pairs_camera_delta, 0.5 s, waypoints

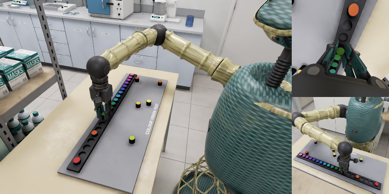R -189 72 831, -4 80 60, -97 -18 17, 22. Camera 1486, 4 -80 -60

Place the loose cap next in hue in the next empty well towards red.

position x=+0 y=+7 z=+5 rotation rx=+0.5 ry=+0.0 rz=+0.1 grip=-22
